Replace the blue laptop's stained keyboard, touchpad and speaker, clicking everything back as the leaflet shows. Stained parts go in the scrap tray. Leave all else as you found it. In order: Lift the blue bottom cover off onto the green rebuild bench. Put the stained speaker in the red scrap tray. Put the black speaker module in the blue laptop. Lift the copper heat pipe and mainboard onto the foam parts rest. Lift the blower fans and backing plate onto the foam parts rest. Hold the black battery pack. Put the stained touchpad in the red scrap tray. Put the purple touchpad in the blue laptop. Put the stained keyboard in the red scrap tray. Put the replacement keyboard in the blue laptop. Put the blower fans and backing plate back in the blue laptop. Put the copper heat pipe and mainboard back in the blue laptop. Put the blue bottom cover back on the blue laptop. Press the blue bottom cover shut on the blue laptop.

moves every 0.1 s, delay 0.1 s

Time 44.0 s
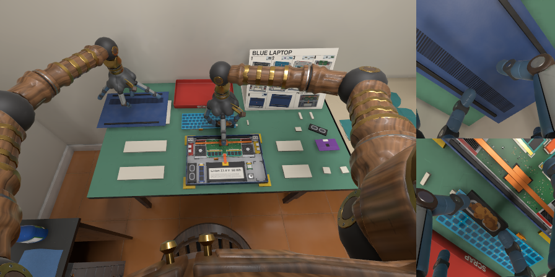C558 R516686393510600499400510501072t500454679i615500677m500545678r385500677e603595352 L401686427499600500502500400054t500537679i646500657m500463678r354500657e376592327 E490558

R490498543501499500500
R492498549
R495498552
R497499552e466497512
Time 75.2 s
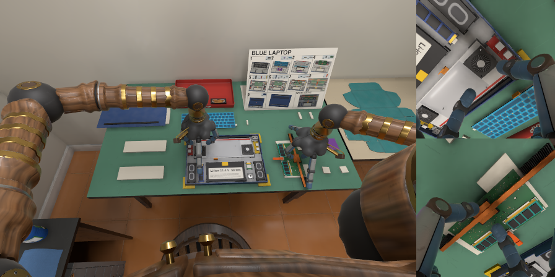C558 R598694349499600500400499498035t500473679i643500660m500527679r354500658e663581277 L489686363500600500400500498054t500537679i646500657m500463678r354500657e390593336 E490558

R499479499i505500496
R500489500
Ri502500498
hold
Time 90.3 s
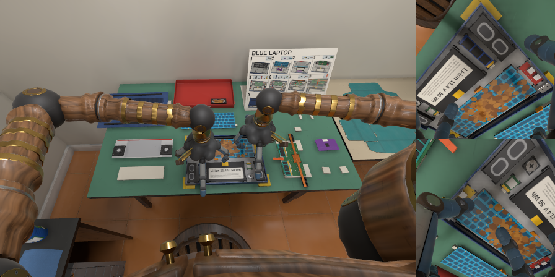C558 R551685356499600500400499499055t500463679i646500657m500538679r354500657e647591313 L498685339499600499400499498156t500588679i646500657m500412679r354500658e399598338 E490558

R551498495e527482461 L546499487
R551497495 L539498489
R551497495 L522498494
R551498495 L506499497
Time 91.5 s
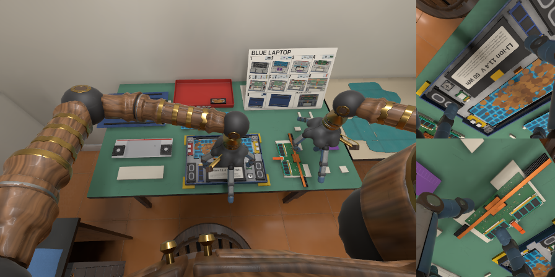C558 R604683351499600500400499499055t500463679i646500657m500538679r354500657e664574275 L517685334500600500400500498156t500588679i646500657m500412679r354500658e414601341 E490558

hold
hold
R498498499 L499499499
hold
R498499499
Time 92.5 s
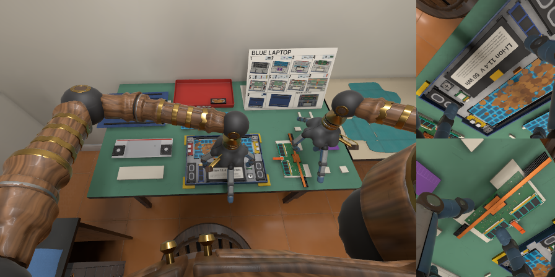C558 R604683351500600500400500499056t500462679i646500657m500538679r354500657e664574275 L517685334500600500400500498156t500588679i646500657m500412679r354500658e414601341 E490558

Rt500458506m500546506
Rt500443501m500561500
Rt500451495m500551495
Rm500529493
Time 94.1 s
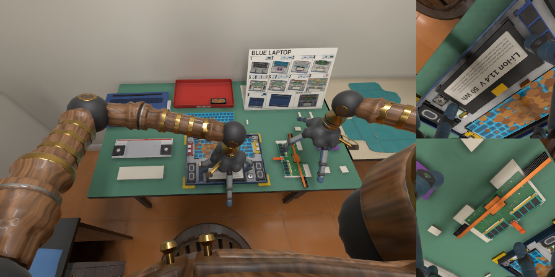C558 R604683351500600500400500499157t500409679i646500657m500586679r354500657e664574275 L517697334500600500400500498156t500588679i646500657m500412679r354500658e415606339 E490558

Rt500507500m500488500
Rt500508500m500488500
Rt500508500m500488500
Rt500508500m500488500 Lt500496500m499502500
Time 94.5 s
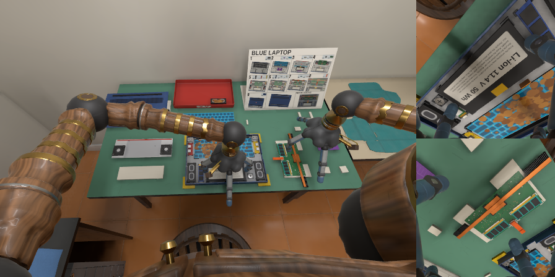C558 R604683351500600500400500499133t500418679i646500657m500571679r354500657e664574275 L517697334500600500400500498157t500588679i646500657m500412679r354500658e415606339 E490558

Rt500508500m500488500 Lt500491500m499507500
Rt500509500m500495500 Lt500487500m500512500
Rt500508500m500495500 Lt500490500m500512500
Rt500511500m500496500 Lt500498500m500511500
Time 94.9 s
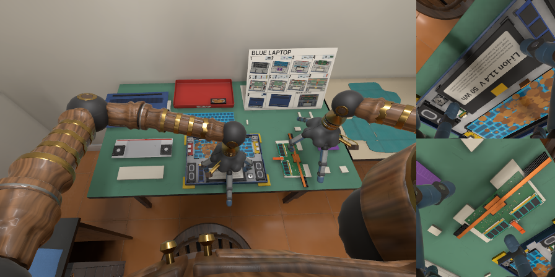C558 R604683351500600500400500499112t500429679i646500657m500561679r354500657e664574275 L517697334500600500400500498143t500580679i646500657m500418679r354500658e415606339 E490558

Rt500512500 Lt500495500i497500502m500515500r502500501
Rt500502499m500496499 Lt500482499i493500506m500533497r505500504
Rt500510498i496500503m500483496r504500504 Lt500470497i492500506m500548492r508500506
Rt500501500i499500500m500499500r500500501 Li492500506r508500506
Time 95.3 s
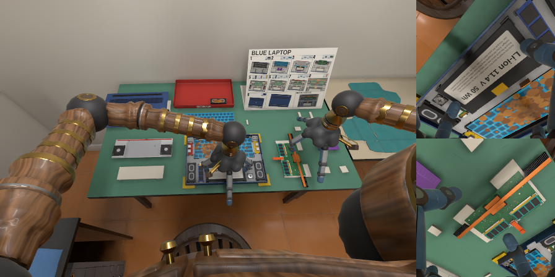C558 R604683351500600500400500499099t500437679i646500658m500556678r354500657e664574275 L517697334500600500400500498142t500581679i642500661m500419679r358500660e415606339 E490558

Rt500511498i497500502m500490498r503500503 Li492500506r508500506
Rt500500501i503500498m500509502r499500499 L498499499i492500505r508500506
Rm500507501 Li492500505r508500505
Li492500505r508500505
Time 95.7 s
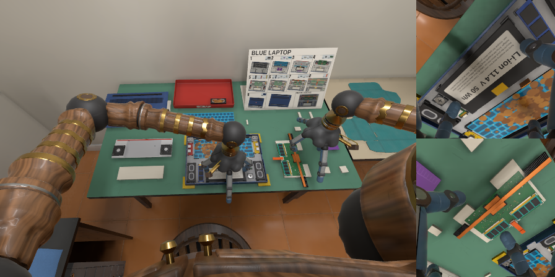C558 R604683351500600500400500499091t500444679i646500657m500555678r356500659e664574275 L517697334500600500400500498142t500581679i630500669m500419679r369500669e414606339 E490558

Rr498500498 L499498499i492500505r508500505
Li491500505r508500505
L499497499i491500504r509500504
Rr497500497 L499496499i493500503r506500503
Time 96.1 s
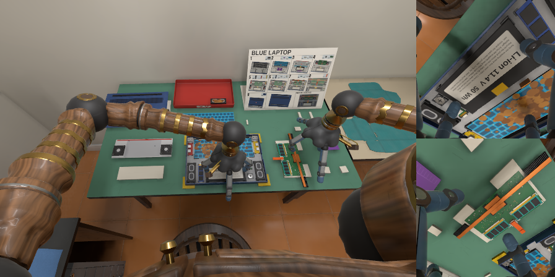C558 R604683351500600500400500499095t500443679i646500657m500557678r357500660e664574275 L517696334500600500400500498142t500581679i620500675m500419679r379500675e414606339 E490558

L499494499i496500502r505500502
L499491499
L499483499
L499476499
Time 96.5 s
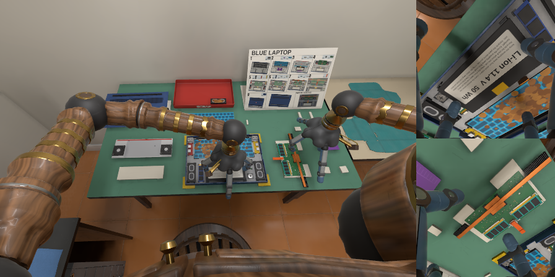C558 R604683351500600500400500499095t500443679i646500657m500557678r357500660e664574275 L517692334500600500400500498142t500583680i616500677m500420679r384500677e414605340 E490558

L499481498
hold
hold
hold
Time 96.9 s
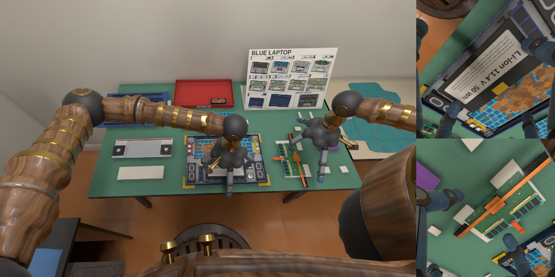C558 R604683351500600500400500499095t500443679i646500657m500557678r357500660e664574275 L517688334500600500400500498143t500583680i616500677m500420679r384500677e414603341 E490558

R483499495 L487499499
R466500491 L473499498e476495496
R453501489 L459498498500500500500e463493492
R448501487 L451498498e456493488
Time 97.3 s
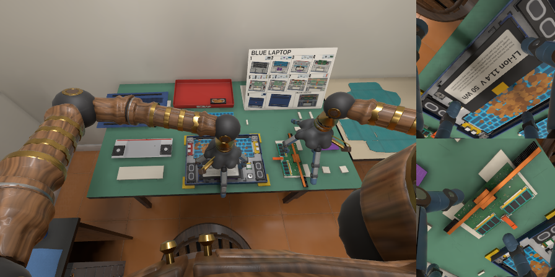C558 R594683349500600500400500499095t500443679i646500657m500557678r357500660e663576278 L509688334500600500400500498143t500583680i616500677m500420679r384500677e408602340 E490558

R445501486500499500500 L448499497e452493484
R446501486 L447499496e451492481
R446502487 L448499497e453490479
R446502487 L448499497e455489477
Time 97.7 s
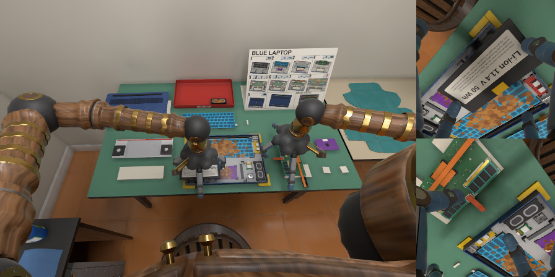C558 R572684344500600500400500498095t500443679i646500657m500557678r357500660e659584291 L487688333500600500400500498143t500583680i616500677m500420679r384500677e387599333 E490558

R446501487 L447499497e456486475
R446501486 L447499497e456485472
R446502487 L447499497e458484470
R446502487 L447499497e460482468
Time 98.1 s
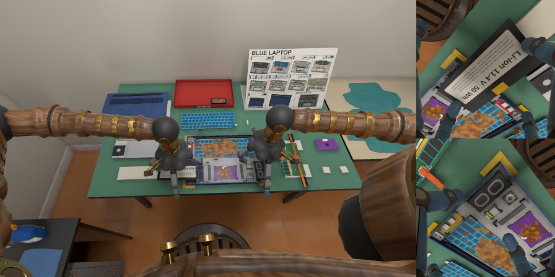C558 R545685339500600500400500498095t500443679i646500657m500557678r357500660e645599313 L462688333500600500400500498143t500583680i616500677m500420679r384500677e362591318 E490558

R446501487 L447499496500500501500
R447501486 L448498497
R453502487 L448499497
R462501490 L449500497
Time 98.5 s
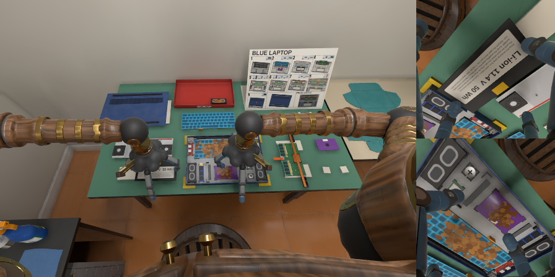C558 R523686334501600500400501498095t500443679i646500657m500557678r357500660e627610329 L439688332500600501400500499143t500583680i616500677m500420679r384500677e345584301 E490558

R479500494 L455503497e477484468
R494500497 L465508497e485489477
L481514498
L494517500
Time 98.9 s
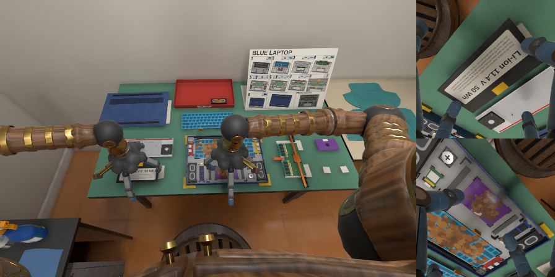C558 R518686332501600500400501498095t500443679i646500657m500557678r357500660e622613332 L424691332500600501400500499143t500583680i616500677m500420679r384500677e339579291 E490558

L500515500
L501510500
L501505499
L501500498
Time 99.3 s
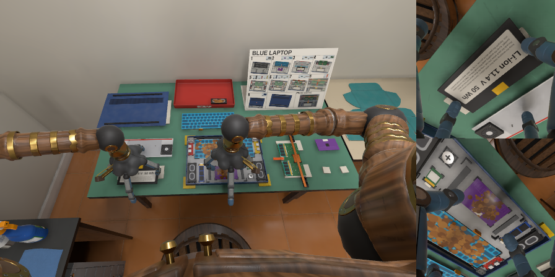C558 R518687332500600500400500498095t500443679i646500657m500557678r357500660e622613332 L424697332500600500400500498143t500583680i616500677m500420679r384500677e339584290 E490558

hold
hold
hold
hold
R501500500 L501499500
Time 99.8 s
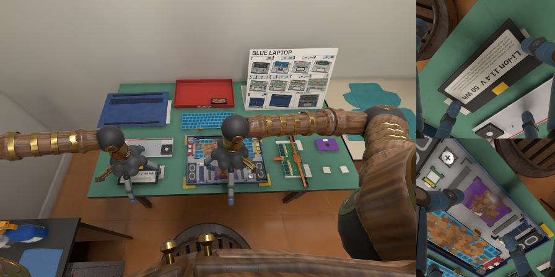C558 R518687332500600500400500498095t500443679i646500657m500557678r357500660e622613332 L424697332500600500400500498143t500583680i616500677m500420679r384500677e338584290 E490558

hold
hold
hold
R501513500 L501499499
R500525500
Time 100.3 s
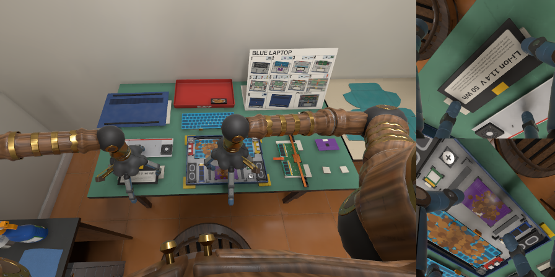C558 R518687333500600500400500498095t500443679i646500657m500557678r357500660e622613332 L424697332500600500400500498143t500583680i616500677m500420679r384500677e339584290 E490558

R500524500
R501517500
R501512500
R500508499
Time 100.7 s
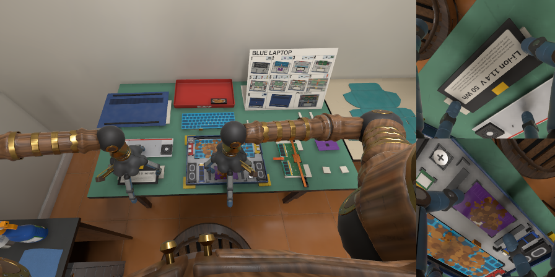C558 R518697333500600500400500498095t500443679i646500657m500557678r357500660e621617330 L424697332500600500400500498143t500583680i616500677m500420679r384500677e339584290 E490558

R500504499
hold
hold
Rt500505500m500496501r497500497
hold
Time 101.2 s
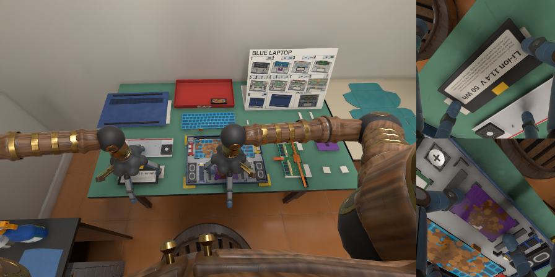C558 R518699333500600500400500498095t500443679i646500657m500557678r357500660e621617329 L424697332500600500400500498143t500583680i616500677m500420679r384500677e339584290 E490558

Rt500506500
Rt500506500m500494500r497500497
Rt500506500m500494500
Rt500506500m500494500
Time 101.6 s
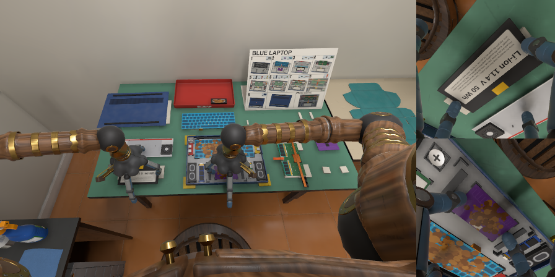C558 R518698333500600500400500498085t500449679i646500657m500553679r358500661e621617329 L424697332500600500400500498143t500583680i616500677m500420679r384500677e339584290 E490558

Rt500506497m500494499
Rt500506495m500494499
Rt500501500m500494499
Rt500504499m500499500
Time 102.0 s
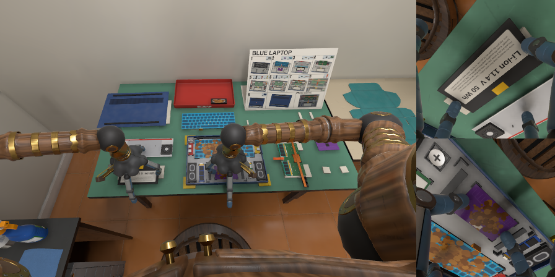C558 R518698333500600500400500498079t500452677i646500657m500551679r358500661e622617329 L424697332500600500400500498143t500583680i616500677m500420679r384500677e339584290 E490558

Rt500512497i498500502m500489497r498500498
Rt500519493i494500505m500477493r501500501
Rt500525490i491500508m500469488r505500504
Ri492500507r507500505
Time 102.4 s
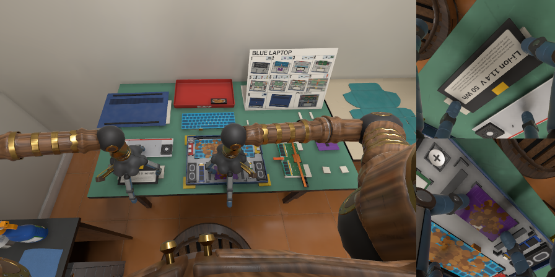C558 R518698333500600500400500498079t500452678i641500662m500551679r361500663e622617329 L424697332500600500400500498143t500583680i616500677m500420679r384500677e339584290 E490558

Ri492500506r508500506
Ri492500506r508500506
R501500499r508500505
Ri498500501r504500503
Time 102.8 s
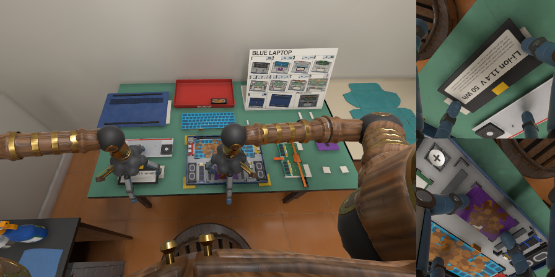C558 R518698333500600500400500498079t500453678i630500670m500551679r371500671e622617329 L424697332500600500400500498143t500583680i616500677m500420679r384500677e339584290 E490558

R500499499
Rt500524490r502500501
R500498499i497500502r500500499
Ri495500503
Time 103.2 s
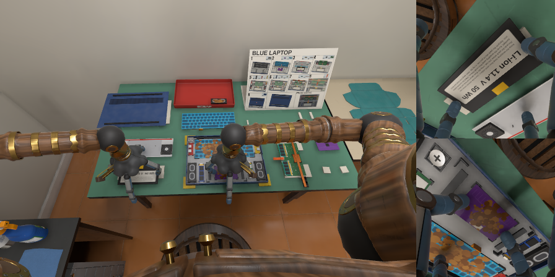C558 R518698333500600500400500498079t500453678i629500671m500551679r375500673e621617329 L424697332500600500400500498143t500583680i616500677m500420679r384500677e339584290 E490558

R500496499
R500493499
R500485499
R501476499i498500501
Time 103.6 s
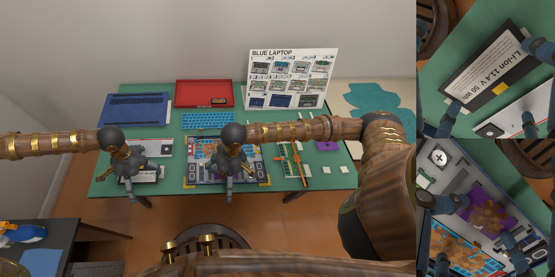C558 R518696333500600500400500498079t500453678i624500674m500551679r377500675e621617330 L424697332500600500400500498143t500583680i616500677m500420679r384500677e339584290 E490558

R501477499
R500488499
hold
Ri498500501
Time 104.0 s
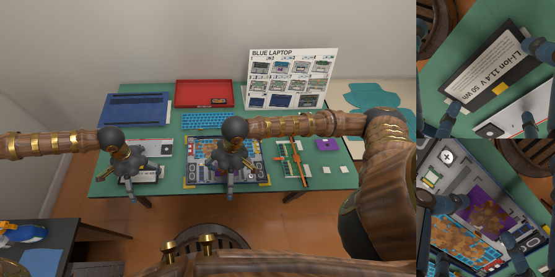C558 R518689333500600500400500498079t500453678i623500674m500551679r377500675e622614331 L424697332500600500400500498143t500583680i616500677m500420679r384500677e339584290 E490558

hold
R497500505
R491499515
R483498526
R477498535500501500500
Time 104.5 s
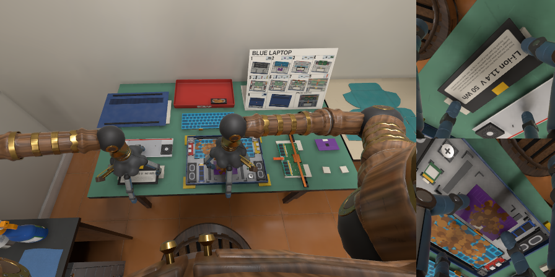C558 R515689338500600500400500498079t500453678i621500675m500551679r377500675e617614335 L424697332500600500400500498143t500583680i616500677m500420679r384500677e339584290 E490558

R473498541
R472497543501501501500e471495522
R472497543e470492522
R472497544502500501500
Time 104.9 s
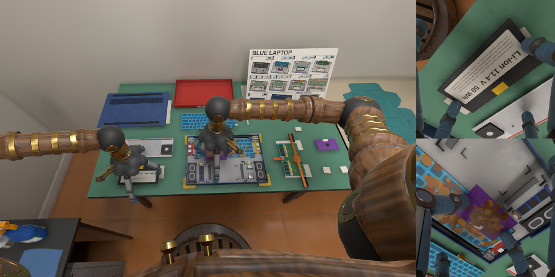C558 R504688356500600499400500499079t500453678i621500675m500551679r377500675e605612345 L424697332500600500400500498143t500583680i616500677m500420679r384500677e339584290 E490558

R472497544
R472497544502501501500
R474498545
R478498547e469491515
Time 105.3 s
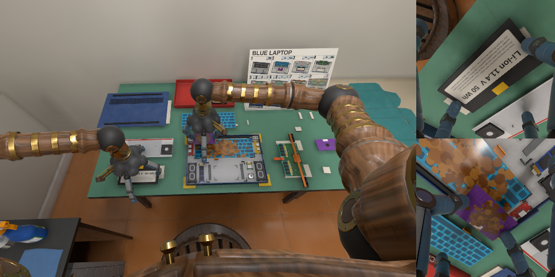C558 R493687373500600500400500500079t500453678i621500675m500551679r377500675e594610351 L424697332500600500400500498143t500583680i616500677m500420679r384500677e339584290 E490558

R481498548e471489514
R484498550e472490512
R489498551e472491511
R492498552e473490509
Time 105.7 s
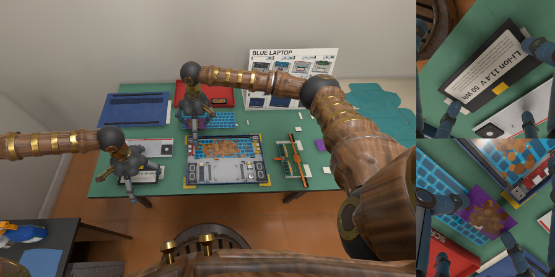C558 R484687395500600500400500500079t500453678i621500675m500551679r377500675e581606357 L424697332500600500400500498143t500583680i616500677m500420679r384500677e339584290 E490558

R496498552e472489509
R499498553
R500500552
R500500552
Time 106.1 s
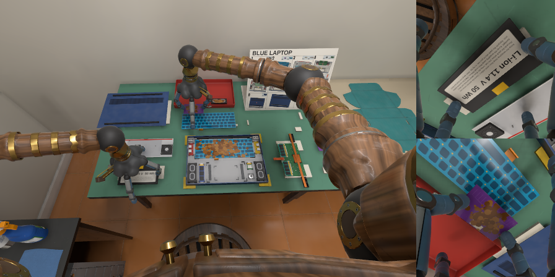C558 R481687418500600500400500500079t500453678i621500675m500551679r377500675e569601361 L424697331500600500400500498143t500583680i616500677m500420679r384500677e339584290 E490558

R500505543
R501514529
R502521515e479504497
R503523505
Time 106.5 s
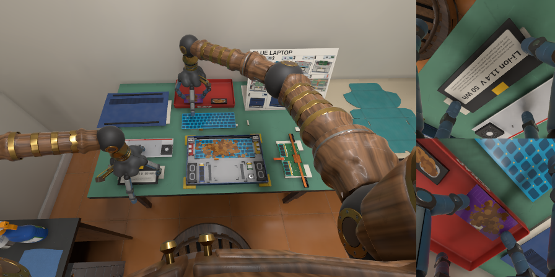C558 R481690436500600499400500500079t500453678i621500675m500551679r377500675e554600362 L424697331500600500400500498143t500583680i616500677m500420679r384500677e339584290 E490558

R503520501
R502514499
R502507499
R502502499
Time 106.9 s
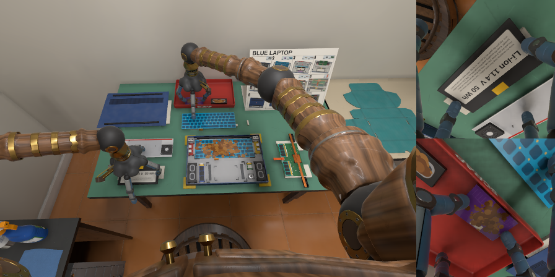C558 R481699437500600501400500500079t500453678i621500675m500551679r377500675e550603361 L424697331500600500400500498143t500583680i616500677m500420679r384500677e339584290 E490558

hold
hold
R501500499t500512496m499483495r497500498
Rt500499500m500499500r499500500
Rt500499501m500501500
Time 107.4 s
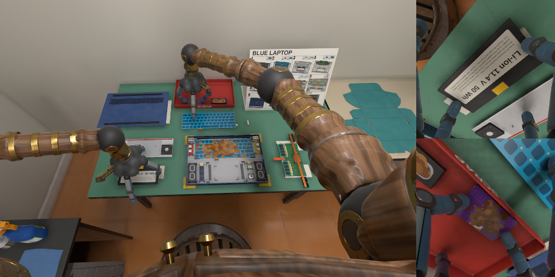C558 R481699438500600501400500500079t500453678i622500675m500551679r378500675e550603361 L424697331500600500400500498143t500583680i616500677m500420679r384500677e339584290 E490558

Rt500498501m500502500r499500499
Rt500497501m500504500
Rt500496501i502500499m500504500
Rt500488500i507500496m500508500r488500492
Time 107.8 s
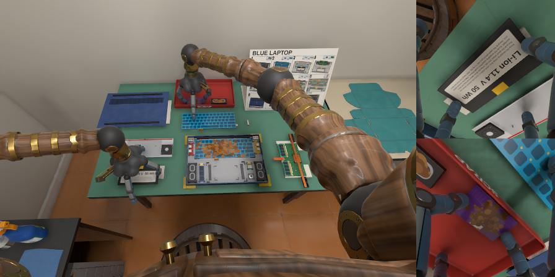C558 R481699438500600501400500500082t500451679i622500675m500553679r378500675e550603361 L424697331500600500400500498143t500583680i616500677m500420679r384500677e339584290 E490558

Rt500488500i517500488m500505500r484500490
Rt500490500i519500486m500502500r486500490
Rt500495500i516500488r489500491
R502498499t500498500r492500493
